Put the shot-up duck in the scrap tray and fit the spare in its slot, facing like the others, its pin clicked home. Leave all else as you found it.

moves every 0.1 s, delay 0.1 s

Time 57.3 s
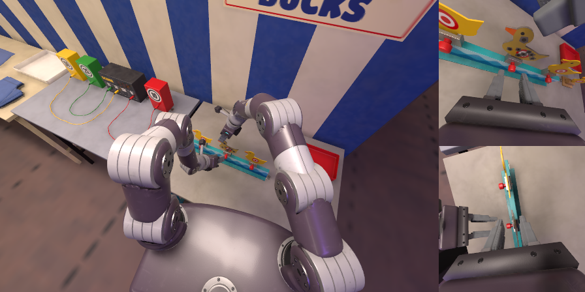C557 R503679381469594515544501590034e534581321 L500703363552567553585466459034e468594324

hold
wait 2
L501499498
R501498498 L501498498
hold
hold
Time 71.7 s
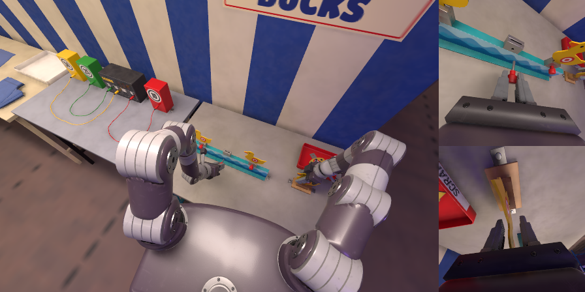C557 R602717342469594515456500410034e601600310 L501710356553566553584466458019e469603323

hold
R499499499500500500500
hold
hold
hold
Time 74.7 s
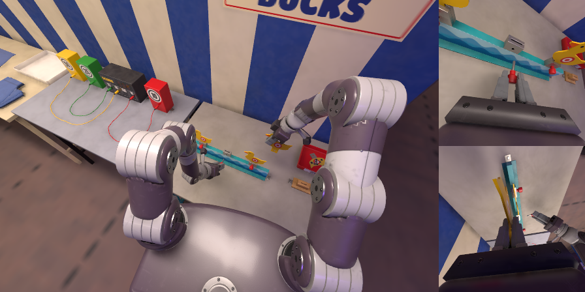C557 R550662363470594515456500410007e562556307 L501710356553566553584466458019e469603323

R450499519
R450498520
R449498520
R449499519500500500500
R450500519
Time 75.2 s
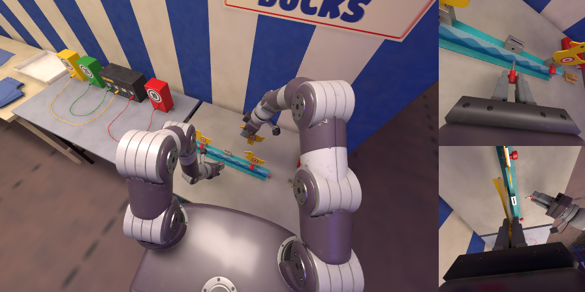C557 R526662373470594515456500410007e547562313 L501711356553566553584466458019e470603323

R452505519
R455512517
R468528511
R483542506
R494547502
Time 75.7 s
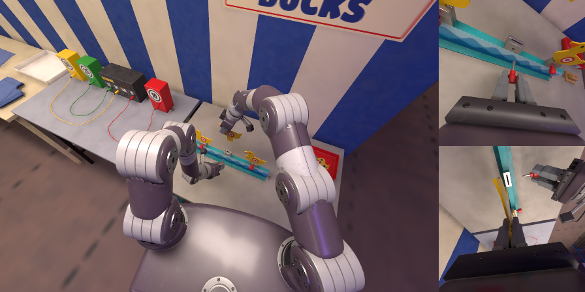C557 R503671383470594514456499410007e534575319 L502711356553566553584466458019e470603323

R499545500
R501536498
R501526498
R501513498
hold
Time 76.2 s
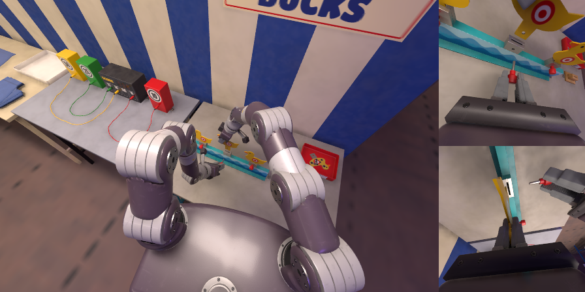C557 R501690383469594515456500410007e532591324 L501711356553566553584466458019e470603323

hold
hold
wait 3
R502499498
hold
hold
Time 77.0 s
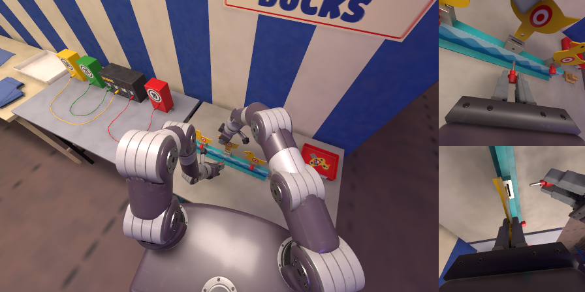C557 R502691383469594515456500410007e532591324 L501711356553566553584466458019e470603323

hold
R500500497501500500500
R499502495502500501500
R500503496
R501502498
R501502498
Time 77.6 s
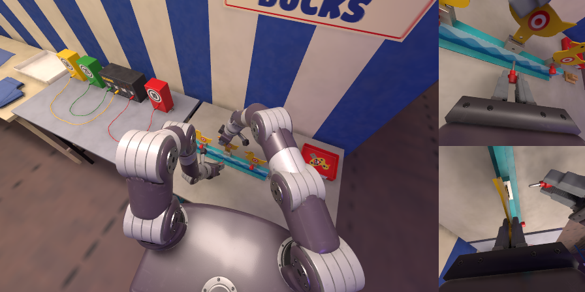C557 R501692382468593517456501410007e532591324 L501711356553566553584466458019e470603323

R501501498
R500500498
R500499497
R500499496
R500499497
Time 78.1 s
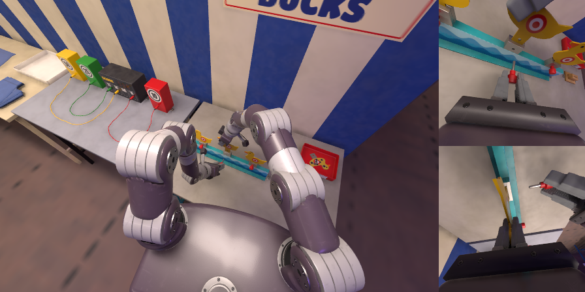C557 R501693382468593517456501410007e532592324 L501711356553566553584466458019e470603323

R500501498
R501503499
hold
hold
hold
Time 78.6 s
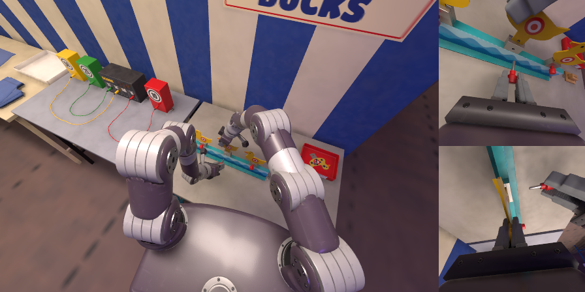C557 R501695382468593516456501410007e532593324 L501711356553566553584466458019e470603323

R501502499
R501506499
R501509498
R501510498
R500509499
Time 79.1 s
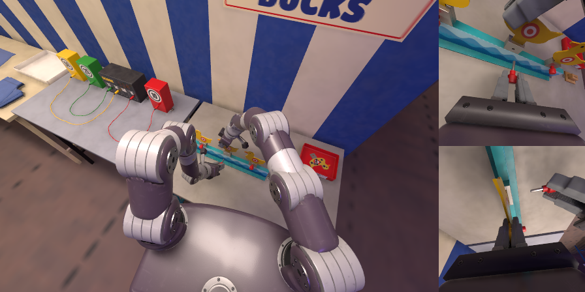C557 R501698382469593516456501410007e532595324 L501711356553566553584466458019e470603323

R500507499500500500521
hold
R501499498
hold
hold
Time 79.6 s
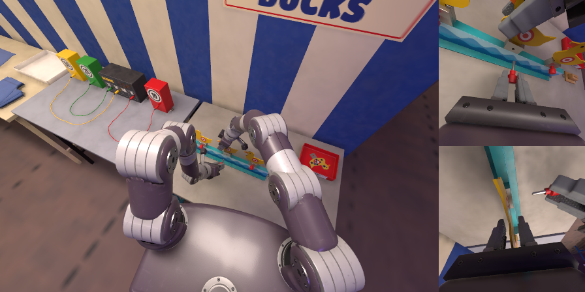C557 R501701382469593516456501410028e532598325 L501711356553566553584466458019e470603323

hold
R501488499 L505503507
R501475499 L508506515
R501464499 L509507517
R500457499 L507506514
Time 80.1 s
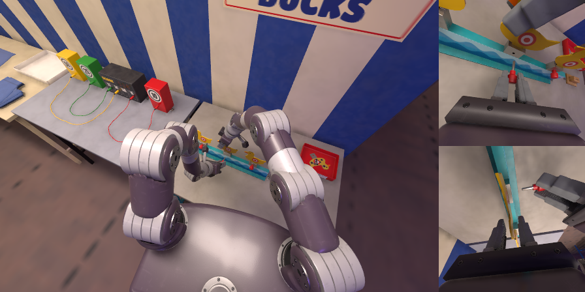C557 R501696382469593517456501410028e532594324 L503712360553566553584465458019e471605324

R500453499 L504503508
R500456498
R500464498
R501474499
R501486499 L501499499
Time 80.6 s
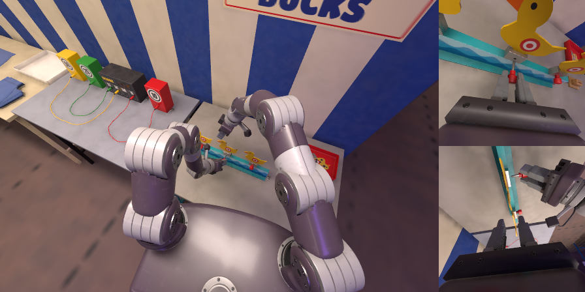C557 R501673382469593517456501410028e533577320 L505714364553566553584466458019e472607326

hold
hold
hold
hold
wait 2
L501498498
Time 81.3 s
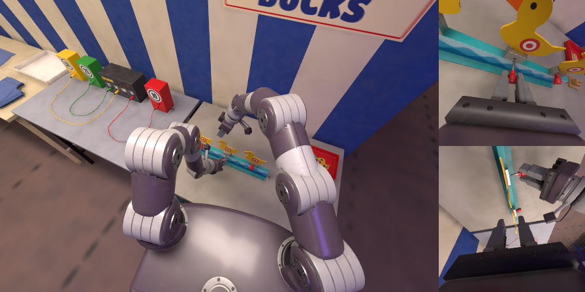C557 R501671382469593516456501410028e533576319 L505714364553566553584466458019e472607326

hold
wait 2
L500499500
hold
L501499501
L502499502
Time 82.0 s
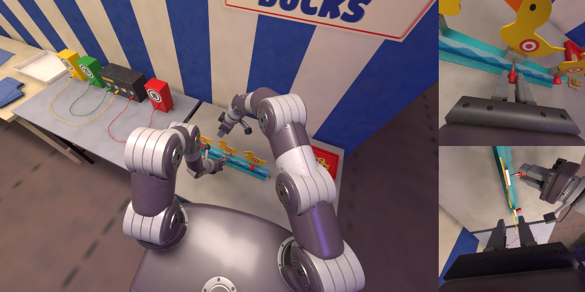C557 R501671382469594516456501410028e533576319 L505714364553566553584466458019e472606326

L503498504
L503498505
L504499506
L504499507
L503498504
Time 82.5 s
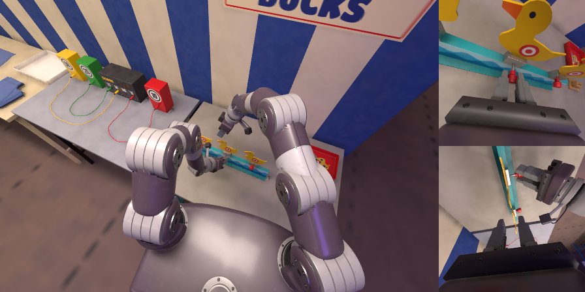C557 R501671382469594516456501410028e533576319 L507714367553566553584466458019e473607326

hold
hold
hold
L502499503
L503499506
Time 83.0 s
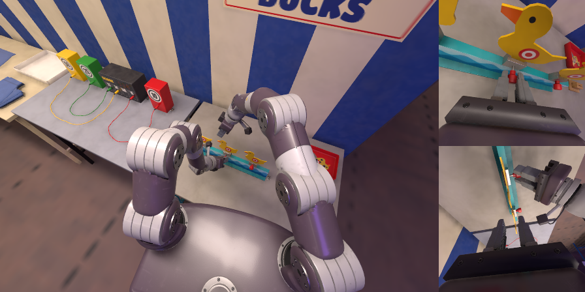C557 R501671382469594516456501410028e533576319 L507714368553567553584465459019e473607327

L504498507
L505498508
L505499509501499500500
L506499510
hold
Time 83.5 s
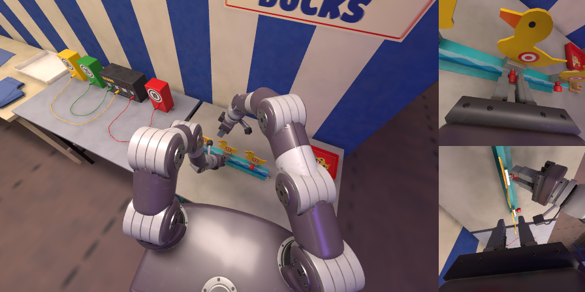C557 R502671383469594517456501410028e534576320 L508714370553567552584465459019e474607328

hold
L501498502
L500498500
L500498498
L499498496
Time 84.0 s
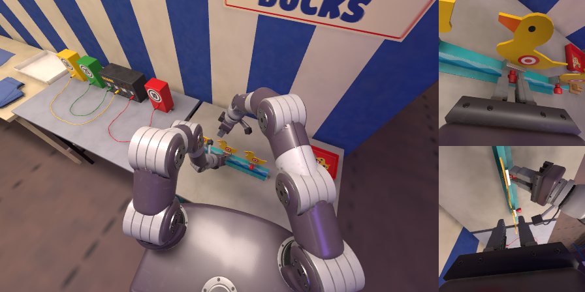C557 R501671383469594516456501410028e534576319 L508714371553567552584466459019e474607328

hold
hold
L500498498
L500498499500500500517
hold
